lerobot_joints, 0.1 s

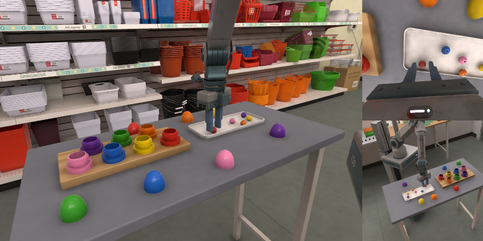R joints -5 48 -38 107 45 41 -40, 511 -204 29, 0 0 -100, -34 -94 0, 32. Torso joints 536. Base. Camera 291 424 304, 44 -82 -36, -89 -46 -4
{"j1.pos": -4.6, "j2.pos": 48.0, "j3.pos": -38.5, "j4.pos": 107.3, "j5.pos": 44.8, "j6.pos": 40.8, "j7.pos": -40.4, "grip.pos": 29, "t1.pos": 536.0, "forward.pos": 0.0, "left.pos": 0.0, "turn_left.pos": 0.0}

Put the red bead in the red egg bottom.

{"j1.pos": -4.3, "j2.pos": 48.4, "j3.pos": -38.0, "j4.pos": 107.2, "j5.pos": 45.2, "j6.pos": 40.3, "j7.pos": -40.7, "grip.pos": 29, "t1.pos": 536.0, "forward.pos": 0.0, "left.pos": 0.0, "turn_left.pos": 0.0}
